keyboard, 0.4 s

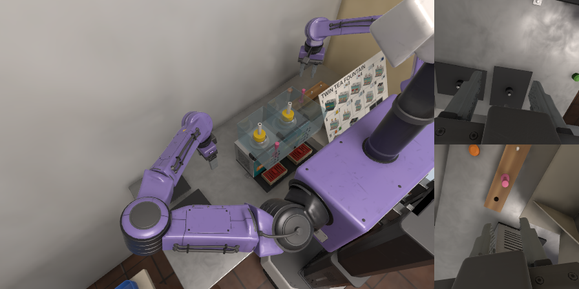R 307 757 839, 0 100 -1, 95 0 -32, 38. L -132 760 436, 0 100 0, 59 0 -80, 70. Base. Camera 1004, -11 83 54, 99 13 0

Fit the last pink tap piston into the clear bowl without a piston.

R> d10 f58 w19 e3
